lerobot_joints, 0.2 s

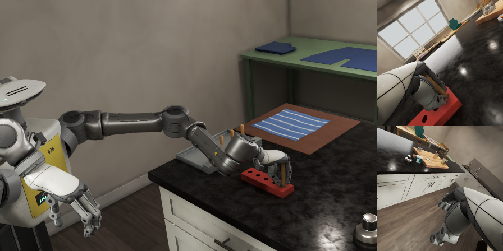R joints 72 91 -29 120 93 -94 49, 542 -384 1246, 0 0 -100, 100 0 0, 71, tips 11 7 134, 25 95 136, 6 95 135, -11 96 131. L joints 78 43 -78 70 39 -83 96, 861 318 964, 17 17 -97, -68 -70 -24, 5, tips 16 -34 134, 26 -57 136, 6 -54 134, -11 -51 131. Torso joints 660. Base. Camera 1103 -1010 1791, -36 84 -40, 93 35 -11
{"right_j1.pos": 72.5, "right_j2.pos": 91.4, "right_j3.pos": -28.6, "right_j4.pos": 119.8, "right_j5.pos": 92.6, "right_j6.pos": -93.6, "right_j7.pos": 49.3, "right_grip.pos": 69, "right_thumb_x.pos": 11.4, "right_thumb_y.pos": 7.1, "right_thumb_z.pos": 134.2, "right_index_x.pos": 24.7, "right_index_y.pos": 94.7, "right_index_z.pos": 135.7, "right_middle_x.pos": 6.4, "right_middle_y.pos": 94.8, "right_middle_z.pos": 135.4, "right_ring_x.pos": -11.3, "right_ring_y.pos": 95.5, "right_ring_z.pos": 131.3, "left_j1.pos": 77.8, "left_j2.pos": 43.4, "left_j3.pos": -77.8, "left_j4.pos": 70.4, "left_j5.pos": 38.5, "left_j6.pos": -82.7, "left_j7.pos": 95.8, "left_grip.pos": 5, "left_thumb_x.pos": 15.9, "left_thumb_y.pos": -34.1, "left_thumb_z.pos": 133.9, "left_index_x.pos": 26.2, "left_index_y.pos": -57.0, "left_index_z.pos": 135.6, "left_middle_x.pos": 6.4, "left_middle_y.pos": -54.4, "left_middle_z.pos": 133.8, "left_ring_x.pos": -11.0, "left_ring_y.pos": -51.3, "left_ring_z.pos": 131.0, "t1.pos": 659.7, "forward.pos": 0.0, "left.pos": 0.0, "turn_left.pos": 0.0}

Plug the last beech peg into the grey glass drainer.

{"right_j1.pos": 72.5, "right_j2.pos": 91.5, "right_j3.pos": -28.6, "right_j4.pos": 119.8, "right_j5.pos": 92.7, "right_j6.pos": -93.6, "right_j7.pos": 49.3, "right_grip.pos": 69, "right_thumb_x.pos": 11.7, "right_thumb_y.pos": 6.8, "right_thumb_z.pos": 134.3, "right_index_x.pos": 24.7, "right_index_y.pos": 94.9, "right_index_z.pos": 135.7, "right_middle_x.pos": 6.5, "right_middle_y.pos": 94.9, "right_middle_z.pos": 135.4, "right_ring_x.pos": -11.3, "right_ring_y.pos": 95.4, "right_ring_z.pos": 131.3, "left_j1.pos": 78.8, "left_j2.pos": 44.0, "left_j3.pos": -77.0, "left_j4.pos": 71.1, "left_j5.pos": 39.2, "left_j6.pos": -83.9, "left_j7.pos": 94.7, "left_grip.pos": 0, "left_thumb_x.pos": 16.9, "left_thumb_y.pos": -44.6, "left_thumb_z.pos": 131.1, "left_index_x.pos": 23.8, "left_index_y.pos": -48.5, "left_index_z.pos": 132.3, "left_middle_x.pos": 6.4, "left_middle_y.pos": -54.1, "left_middle_z.pos": 133.5, "left_ring_x.pos": -11.0, "left_ring_y.pos": -51.8, "left_ring_z.pos": 131.0, "t1.pos": 659.7, "forward.pos": 0.0, "left.pos": 0.1, "turn_left.pos": 0.0}
